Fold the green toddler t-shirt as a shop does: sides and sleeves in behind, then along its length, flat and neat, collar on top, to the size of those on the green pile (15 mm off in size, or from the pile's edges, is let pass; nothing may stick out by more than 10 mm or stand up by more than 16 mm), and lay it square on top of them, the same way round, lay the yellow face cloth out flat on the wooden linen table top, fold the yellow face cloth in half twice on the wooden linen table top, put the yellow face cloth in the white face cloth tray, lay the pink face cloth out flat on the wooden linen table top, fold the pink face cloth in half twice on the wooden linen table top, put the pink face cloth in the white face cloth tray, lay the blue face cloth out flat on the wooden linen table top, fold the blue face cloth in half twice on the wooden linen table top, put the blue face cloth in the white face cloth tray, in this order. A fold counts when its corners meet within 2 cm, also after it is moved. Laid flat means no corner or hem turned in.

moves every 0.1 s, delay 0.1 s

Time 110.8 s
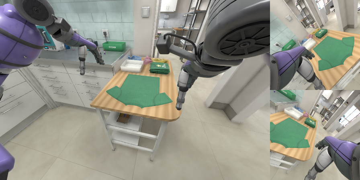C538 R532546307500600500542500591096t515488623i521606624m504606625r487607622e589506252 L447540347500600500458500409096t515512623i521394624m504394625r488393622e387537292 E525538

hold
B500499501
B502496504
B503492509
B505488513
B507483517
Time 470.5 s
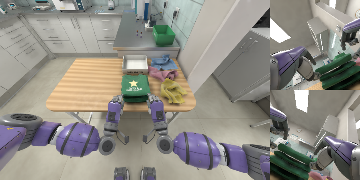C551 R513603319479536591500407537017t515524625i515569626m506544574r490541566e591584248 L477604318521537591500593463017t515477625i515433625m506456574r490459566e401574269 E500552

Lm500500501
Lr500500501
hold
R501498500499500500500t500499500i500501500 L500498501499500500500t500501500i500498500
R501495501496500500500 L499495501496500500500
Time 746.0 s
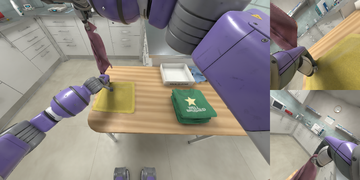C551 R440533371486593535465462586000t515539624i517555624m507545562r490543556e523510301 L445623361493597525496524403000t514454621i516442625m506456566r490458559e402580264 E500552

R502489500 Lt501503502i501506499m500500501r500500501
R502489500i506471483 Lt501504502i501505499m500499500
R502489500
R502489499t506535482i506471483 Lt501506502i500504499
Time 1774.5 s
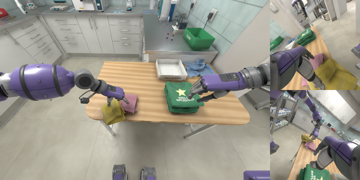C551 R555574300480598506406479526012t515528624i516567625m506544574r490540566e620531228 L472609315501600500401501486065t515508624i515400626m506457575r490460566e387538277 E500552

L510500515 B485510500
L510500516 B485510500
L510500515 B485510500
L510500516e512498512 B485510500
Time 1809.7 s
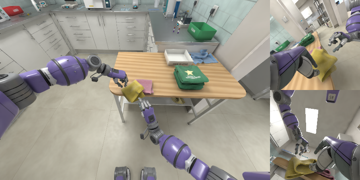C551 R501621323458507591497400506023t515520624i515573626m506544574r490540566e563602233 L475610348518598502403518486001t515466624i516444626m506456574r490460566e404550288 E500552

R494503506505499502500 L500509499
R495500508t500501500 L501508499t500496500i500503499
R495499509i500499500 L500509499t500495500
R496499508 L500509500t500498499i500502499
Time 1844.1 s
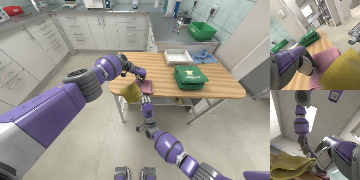C551 R504617332476504597499400503030t515515624i515578626m506543574r490540566e556603234 L507619366517598503402517487000t513459624i517451625m506455563r490457556e453554299 E500552

R499495501498500500500t500499500i500499500m500500501r500500501
R498495503496500500500t500504500i500495500m500500499r500500499
R498496504496500499500t500501500i500499500m500500501r500500501
R499495504496500499500t500503500i500497500
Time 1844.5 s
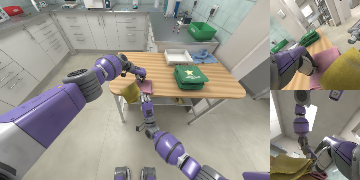C551 R503615332476507597499400507025t515518624i515574625m506543573r490540565e556603233 L507619366517598503402517487000t513459624i517451625m506455563r490457556e453554299 E500552

R499495504495500499500t501507499i501493499m500500499r500500499
R498495504495500499500t500504500i500496500m500500501r500500501
R498497504494500498500t500503500
R499498505494500498500t500501500i500498500m500500501r500500501
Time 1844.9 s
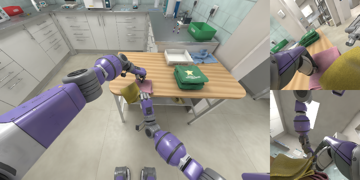C551 R503613334476514596497401513017t516524624i516569625m506543574r490540566e558603231 L507619366517598503402517487000t513459624i517451625m506455563r490457556e453554299 E500552

R499499506493500498500t499500500i500499500
R499500505493500499500t500503500i500496500
Rt500503500
R500502501t500504500i500496500
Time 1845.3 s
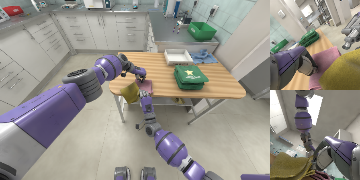C551 R502613336476524594494403523014t515525624i516567625m506543574r490540566e558603229 L507619366517598503402517487000t513459624i517451625m506455563r490457556e453554299 E500552

R500502500t500503500i500496500
R500502500t500503500i500496500
R500502499t500503500i500496500
R500503499t500503500i500496500
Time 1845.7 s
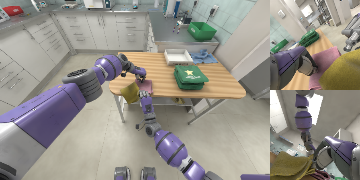C551 R502614336476524594494403523008t515529624i516562625m506543574r490540566e558603229 L507619366517598503402517487000t513459624i517451625m506455563r490457556e453554299 E500552

R500503500t499503500i500496500
R500503500t499503500i500495500
R500503500t500503500i501495500
R500503499t500504500i500495500
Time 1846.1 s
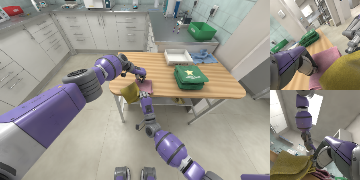C551 R502615335476523594494403523002t515533624i516557626m506543574r490540566e557603229 L507619366517598503402517487000t513459624i517451625m506455563r490457556e453554299 E500552

Rt500504500i500495500
Rt500504500i501495499
Rt500504500i501494498
Rt500504500
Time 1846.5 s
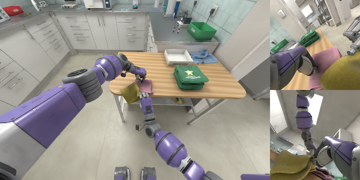C551 R502616335476523594494403523000t515536624i517552626m506543574r490540566e557603229 L507619366517598503402517487000t513459624i517451625m506455563r490457556e453554299 E500552

R500501500t500505500
Rt500506500
Rt501507499
Rt501509499
Rt501506498i500498499
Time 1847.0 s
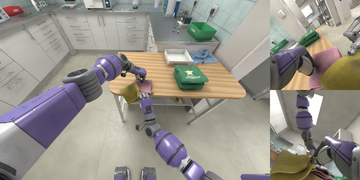C551 R502616335476523594495403523000t514539625i517552625m506543574r490540566e557603229 L507619366517598503402517487000t513459624i517451625m506455563r490457556e453554299 E500552

Rt501510497i501493498m500500498r500500498
Rt502513495i502488496m500500497r500500497
Rm500500497r500500497
Rm500500497r500500497
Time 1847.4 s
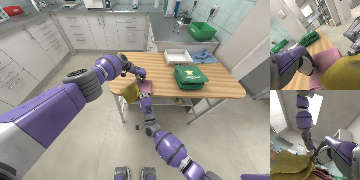C551 R502616335476523594495403523000t514542625i517552626m506543572r490540565e557603229 L507619366517598503402517487000t513459624i517451625m506455563r490457556e453554299 E500552

Rm500500497r500500497
Rm500500497r500500497
Rm500500497r500500497
Rm500500497r500501497
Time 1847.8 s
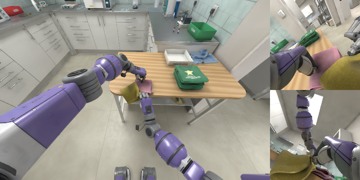C551 R502616335476523594495403523000t514542624i517552626m506543569r490540561e557603229 L507619366517598503402517487000t513459624i517451625m506455563r490457556e453554299 E500552

Rm500500497r500501497
Rm500500497
Rm500501498r500501498
Rm500501498
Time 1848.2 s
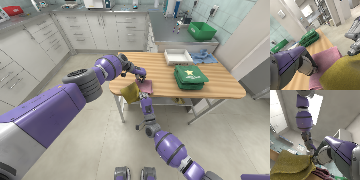C551 R502616335476523594495403523000t514542624i517552626m506543565r490541557e557603229 L507619366517598503402517487000t513459624i517451625m506455563r490457556e453554299 E500552

Rr500501499
Rm500501499r500501499
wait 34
R501499502494500498500
R501498503489500497500t502507497i501493497m500499503r500499503 L500502501
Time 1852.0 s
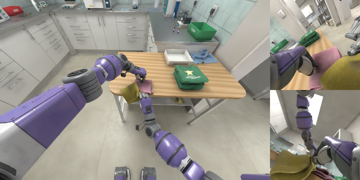C551 R502616335476523594495403523000t514542624i517552626m506545563r490543555e557603229 L507619366517598503402517487000t513459624i517451625m506455563r490457556e453554299 E500552

R500497503487500496500t501499499i500500499m500498507r500499505
R500497502487500497500t502497500i500502500m500499507r500496507 L500502500
R500497503487500497500t501494500i499506500m500500505r500498507
R500497503488500497500r500499506
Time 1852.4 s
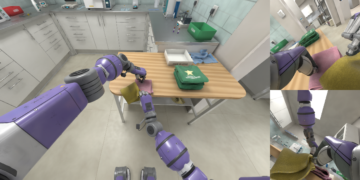C551 R503616336478540589490408539000t514540624i516553625m506543569r490541560e555604223 L507619367517599503402517487000t513459624i517451625m506455563r490457556e454554299 E500552

R501498502492500498500m500499503e487501491
Rm500499503e505500501
Rm500500502e517499508
Rm500501502e521498511
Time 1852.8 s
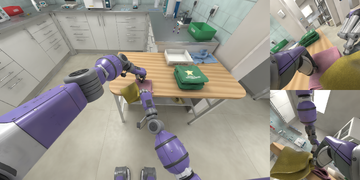C551 R503615336479551584488414549000t515536624i516558625m506543573r490540566e552604220 L507619366517598503402517487000t513459624i517451625m506455563r490457556e454554299 E500552

Re524496515
Rt500498500i500502500e525495517
R500501502496501499500e510498508
R501502504491501497500e492502497
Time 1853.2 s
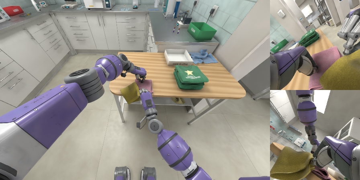C551 R503615337479550584488414549001t515535624i516558625m506544575r490540566e559603224 L507620367517599503402517487000t513459624i517451625m506455563r490457556e455554299 E500552

R500499506488500497500t500497500i499503500e493502500 L499502500
R499498507487499497500
R499499508486499497500t500496500i499504500 L500503501
R500502507485500496500
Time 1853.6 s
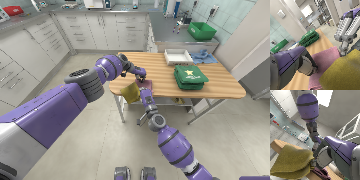C551 R503615338481563576485422561005t515532624i515561625m506544575r490540566e560603227 L507620367517598503402517487000t512459624i517451625m506455563r490457556e455554299 E500552

R500502506486500496500t501497500i500504500
R500503505488500497500 L499503500
R501503505489500497500t501497500i500504500
R501503504490500498500
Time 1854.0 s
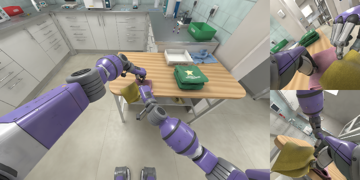C551 R503617340485578561481437575011t515529624i515565625m506544575r490540566e570598241 L507620367517598503402517487000t513459624i517451625m506455563r490457556e456554299 E500552

R501502503492500498500t500498500
hold
hold
hold
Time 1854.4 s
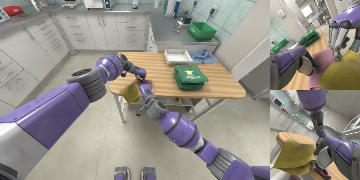C551 R504617341487583554480444580014t515527624i515567625m506544575r490540566e571597245 L507620367517598503402517487000t513459624i517451625m506455563r490457556e456553299 E500552

hold
Ri499501501
R500501501
R500502501
R500503501
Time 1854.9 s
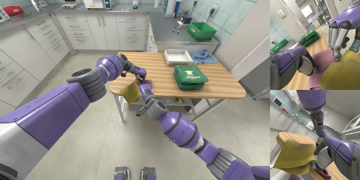C551 R504618341487583554480444581014t515526624i515568626m506544575r490540566e571597245 L507620367517598503402517487000t513459624i517451625m506455563r490457556e456553299 E500552

R500503501
R500503501i500499499
R500503501
R499503500
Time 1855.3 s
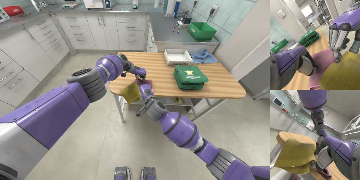C551 R504619341487583554480444581014t515526624i515568625m507544575r490540566e571597245 L507620367517598503402517487000t513459624i517451625m506455563r490457556e456553299 E500552

R499503500
R500503500
R500503501t500502500i501497500m500500499
R500504501t500507499i501492499m500500497r500500498
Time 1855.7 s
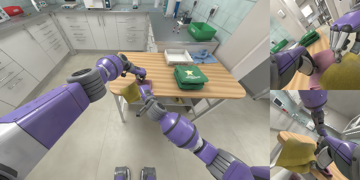C551 R504619341487583554480444580014t515526624i515568625m507544575r490540566e571597245 L507620367517598503402517487000t513459624i517451625m506455563r490457556e456553299 E500552

R500504501t500508498i501491498r500500497
R500504500t500506499m500500497r500500497
R500503501t500502500i501496499m500500497r500500497
R500503501t500500501i500499500m500500497r500500497e498502498
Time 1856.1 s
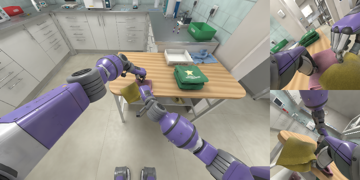C551 R504621341487583555480444580006t515532623i515562624m507544571r490540563e571597244 L507620367517598503402517487000t513459624i517451625m506455563r490457556e456553299 E500552

R500500501t500498501i500500501m500500497r500501498 L500501501
Rm500500499
Rt500499500i500499500m500500501r500501501
Rt500501500i500498500
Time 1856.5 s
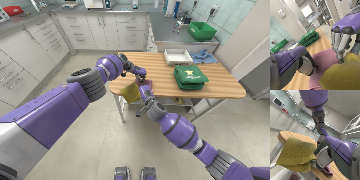C551 R504620341487583554480444581007t515531624i515563625m507544569r490541561e570598244 L507619367517599503402517487000t513459624i517451625m506455563r490457556e456553299 E500552

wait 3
Rm500500501r500499501
R500502500
R501502499499499500500t500496500i500503500m499500502r500499503
R501501498t500497500m499499503r500500503
R501501498t500492501i500507500m500499503r500500503
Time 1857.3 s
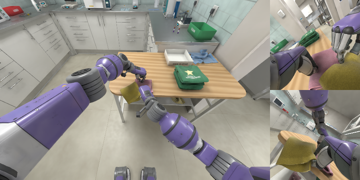C551 R504620341487583554480444581007t515531624i515564626m507544571r490540563e571597244 L507619367517599503402517487000t513459624i517451625m506455563r490457556e456553299 E500552

R500501498t500496501i500503500m500500502
R500501499t500493500i500508499
R500502499t500498500i500503500
Rt500494500i500508500
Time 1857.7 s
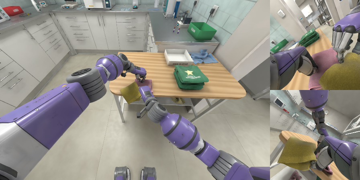C551 R504621340487583554479445581017t515525625i515570625m506544574r490540566e571597243 L507619367517599503402517487000t513459624i517451625m506455563r490457556e456553299 E500552

R500502499t500497500i500505500
R500502499t500494500i500508500
R500502499i500506500
hold
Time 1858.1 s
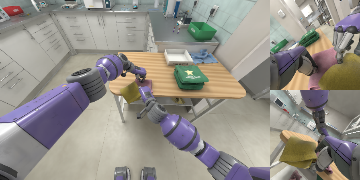C551 R504621339487583554479445581026t515519625i515578625m506544574r490540566e571597243 L507619367517599503402517487000t513459624i517451625m506455563r490457556e456553299 E500552

hold
Ri499500500
Rt500503500i500501500
Rt500507499i500495500m500500499r500500499
Rt500511498i501490499m500500497r500500497
Rt501511498i501489499
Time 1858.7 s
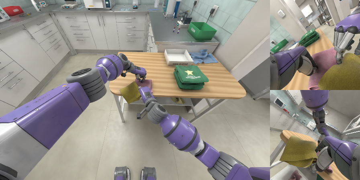C551 R504621339487583554479445581022t515523624i515577625m506544573r490540565e571597242 L507619367517599503402517487000t513459624i517451625m506455563r490457556e457553299 E500552

R499501500t501506499m500500497r500500497
Rt500502500i500497500m500500497r500500497
R500501500t500499501m500500497
Ri500501501r500501498
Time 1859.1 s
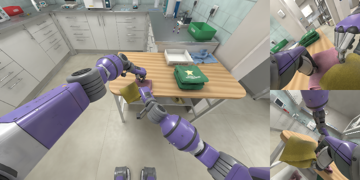C551 R504621339487583554479445581014t516528623i515571625m506544569r490540561e571598242 L507619367517599503402517487000t513459624i517451625m506455563r490457556e457553299 E500552

R500502500t500498501r500501500
R500503500m500500501
R500503501t499500500m500500502r500500502
R500503501m500500503r500499502
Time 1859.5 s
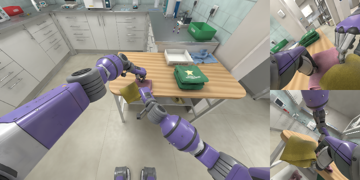C551 R504622339487583554479445581017t515526624i515573625m506544568r490541561e571598242 L507619367517599503402517487000t513459624i517451625m506455563r490457556e457553299 E500552

R500503501m500500503r500499502
R500503500r500500502
R500503500
R500504501m500500501
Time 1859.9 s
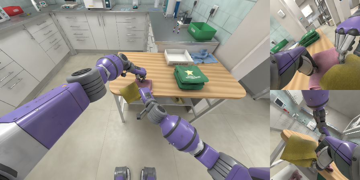C551 R504623339487583554480445581016t515527624i515574625m506544572r490541564e571598242 L507619367517599503402517487000t513459624i517451625m506455563r490457556e457553299 E500552

R499504501t500499501r500500501
R500500500 L500500500
R500499500m500500501
Rt501501500
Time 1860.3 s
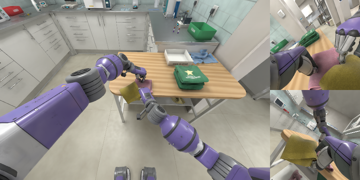C551 R504623339487583554480445581017t515526625i515574626m506543572r490541565e571598242 L507619367517599503402517487000t512459624i517451625m506455563r490457556e456553299 E500552

R500501501500500500500
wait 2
R501499500
R503497499
R505496499500501500500
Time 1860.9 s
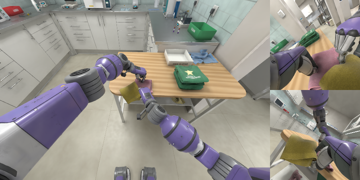C551 R504623339486583554480444581016t515527625i515574626m506543573r490541565e572598242 L507619367517599503402517487000t512459624i517451625m506455563r490457556e455553299 E500552

R506496499
R509495499t500497500i499500500
R513495498t500496500m500500501r500500501
R516496498t500489500i500505500
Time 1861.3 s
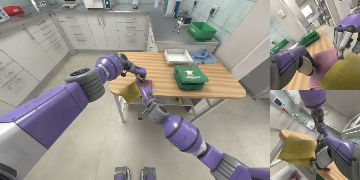C551 R507621338487583554480444581016t515526625i515573625m506543573r490541565e574597241 L507619367517599503402517487000t512459624i517451625m506455563r490457556e455553299 E500552

R516496498t500496500i501500500
R516496498t500493500i500504500
R514495498t500495500i500504500
R509494497503502501500
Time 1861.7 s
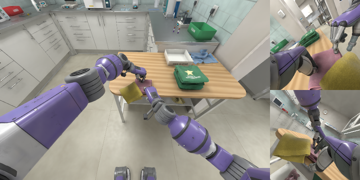C551 R513619337487583554480444581025t515519625i515575626m506543574r490541566e580594240 L507619367517599503402517487000t512459624i517451625m506455563r490457556e455553299 E500552

R503494497505503501500t500499500i500501500
R498493496506504501500t500499500i500501500
R498492497506505501500
R499493497506505501500e485509486
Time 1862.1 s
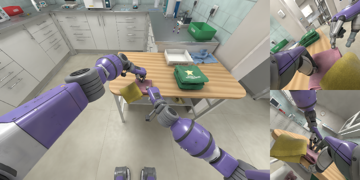C551 R515616336488579560485439578031t515515625i515579626m506543574r490541566e578596235 L507619367517599503402517487000t512459624i517451625m506455563r490457556e455553299 E500552

R499493498506504501500t500499500e485508486
R499492497506504501500
R498492497506505501500
R499492497506505501500
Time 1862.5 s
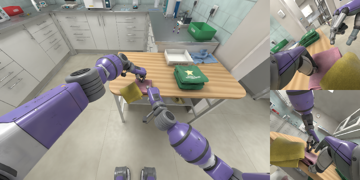C551 R515613335491575566489433574032t515514625i515580626m506543574r490541566e574598230 L507619367517599503402517487000t512459624i517451625m506455563r490457556e456553299 E500552

R498494497506504501500t500499500i500501500
R499497494509503501500
R499500491512502501500t500499500i500501500
R499502489513500501500i500501500
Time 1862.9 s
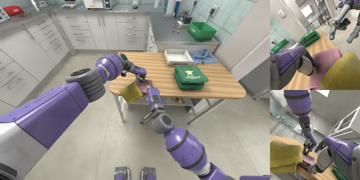C551 R514610334494568573495426567033t515513625i515580626m506543574r490541566e568600225 L507619367517599503402517487000t512459624i517451625m506455563r490457556e456553299 E500552

R499503490513500501500t500499500i500501500
R499504490514500501500
R499504490514500501500t500499500i500501500
R498503490514500501500t500499500
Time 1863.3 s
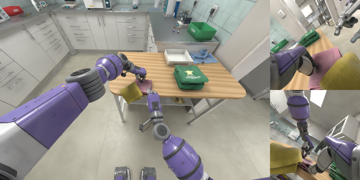C551 R514611330493553584496415553035t515512625i515581626m506543574r490541566e563601216 L507619367517599503402517487000t512459624i517451625m506455563r490457556e456553299 E500552

R498503491514500501500t500498500i500501500
R497505493512498501500i500501500
R497509495510496501500i500502500
R497512497509495501500i500501500
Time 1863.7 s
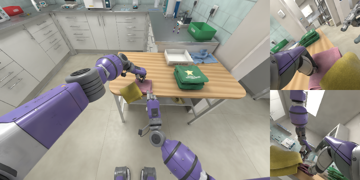C551 R513612326492536593497407536037t515511625i515582626m506543574r490541566e568600219 L507619367517599503402517487000t512459624i517451625m506455563r490457556e456553299 E500552

R497513497509495502500t500499500i500501500
R497512498508496502500
R497513498508496501500t500498500i500501500
R496513498508496501500i500501500
